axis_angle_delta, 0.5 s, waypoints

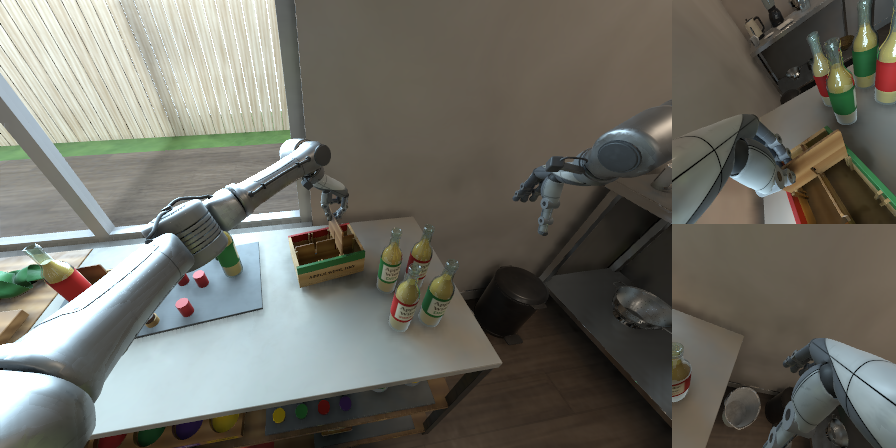R 606 -434 1132, 0 1 -100, 98 -20 -1, 104, tips 9 -10 133, 25 112 135, 7 113 135, -11 113 131. L 780 17 976, -6 9 -99, -32 94 10, 0, tips 17 -42 134, 25 -57 134, 7 -57 133, -11 -44 72. Base. Camera 142 -2 1488, 76 1 -65, 1 -100 0

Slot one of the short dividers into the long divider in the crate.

right position: 0.0 0.0 0.0; thumb: 0.0 0.0 0.0; ring: 0.0 0.0 0.0
left position: 0.0 0.0 -2.7; rotation: -0.12 -0.99 -0.08 0.1; thumb: 0.5 -2.4 -1.0; index: -0.3 1.2 -0.6; middle: -0.1 1.0 -0.6; ring: 0.0 0.0 0.0
base: 0.0 0.0 0.0
